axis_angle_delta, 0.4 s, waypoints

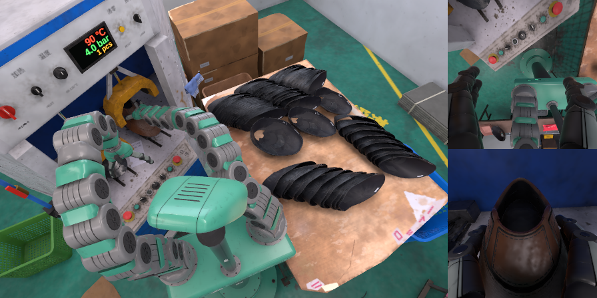R 846 219 1051, 78 53 -33, 57 -82 0, 109, tips 0 -63 148, 12 58 150, -12 67 148. L 362 218 1207, 0 0 -100, -7 -100 0, 126, tips 0 75 145, 12 -74 147, -12 -74 147. Camera -237 -35 2011, 54 -11 -83, -35 -93 -11

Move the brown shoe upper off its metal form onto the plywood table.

right position: -1.3 -0.8 4.6; rotation: 0.58 -0.82 -0.01 12.6; gripper: 9.4; thumb: 0.0 3.1 0.2; index: 0.0 -1.9 0.1; middle: 0.0 -3.1 0.4
left position: 0.0 0.0 0.0
